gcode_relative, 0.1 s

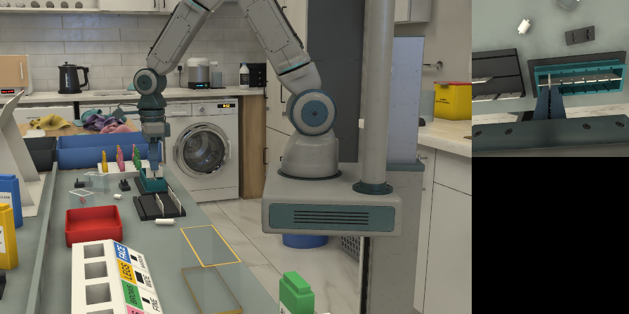R 473 -10 76, 0 0 -100, 40 -92 0, 1. Base. Camera 110 1258 381, 11 -97 -21, -99 -11 -1

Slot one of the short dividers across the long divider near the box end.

G91 G1 X0.6 Y-0.1 Z-1.3 A0.0 B0.0 C0.0 S0.0
